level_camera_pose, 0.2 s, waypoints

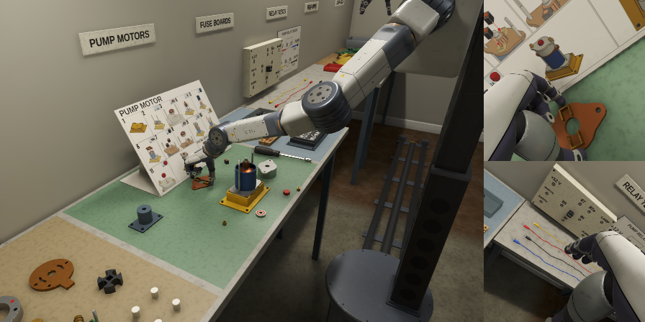R 593 114 1600, 0 100 0, -86 0 51, 96, tips 15 -12 123, 21 106 124, 4 106 125, -13 107 122, -28 104 102. L -135 590 960, -1 100 1, 86 1 -50, 42, tips 15 -8 124, 15 -86 125, 6 -44 74, -10 -40 66, -21 -39 59. Camera 608, 0 48 88, 100 0 0
R648528650500600500414500551096t500500500i500500500m500500500r500500500l500500500 L466648490499600501586501450042t500500500i500500500m500500500r500500500l500500500

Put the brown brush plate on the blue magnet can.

L466648490499600501586501450020t500488500i500512500m500500501
